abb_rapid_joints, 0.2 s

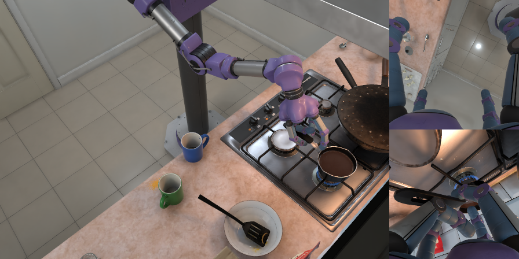R joints 51 -4 65 25 -104 34, 855 -236 114, 50 -7 -86, 87 2 50, 5, tips 0 32 120, 9 -4 173, 0 56 184, -9 -4 173. L joints 44 105 132 -97 120 -114, 345 358 420, 28 -10 -95, -44 -90 -3, 195, tips 0 110 179, 110 0 179, 0 -110 179, -110 0 179. Camera 1105 -930 1061, -48 39 -79, 70 71 -8
T_ROB_R: MoveAbsJ [51.1,-4.1,65.1,25.1,-104.4,33.9], vmax, fine, tool0;
T_ROB_R: g_MoveTo 4.9;
T_ROB_R: Set_thumb [0.0,31.9,119.6];
T_ROB_R: Set_index [9.4,-3.8,172.8];
T_ROB_R: Set_middle [0.0,56.4,184.2];
T_ROB_R: Set_ring [-9.0,-3.8,173.0];
T_ROB_L: MoveAbsJ [43.9,105.2,131.9,-96.9,119.6,-114.4], vmax, fine, tool0;
T_ROB_L: g_MoveTo 195.4;
T_ROB_L: Set_thumb [0.0,109.8,178.8];
T_ROB_L: Set_index [109.9,0.0,178.8];
T_ROB_L: Set_middle [0.0,-109.9,178.8];
T_ROB_L: Set_ring [-109.9,0.0,178.8];

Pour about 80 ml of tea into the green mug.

T_ROB_R: MoveAbsJ [50.3,-4.1,66.4,24.7,-103.8,33.6], vmax, fine, tool0;
T_ROB_R: g_MoveTo 6.6;
T_ROB_R: Set_thumb [0.0,29.5,123.1];
T_ROB_R: Set_index [0.1,0.7,167.3];
T_ROB_R: Set_middle [0.0,56.3,184.2];
T_ROB_R: Set_ring [-1.6,0.9,167.7];
T_ROB_L: MoveAbsJ [44.1,104.9,132.0,-97.2,119.9,-114.5], vmax, fine, tool0;
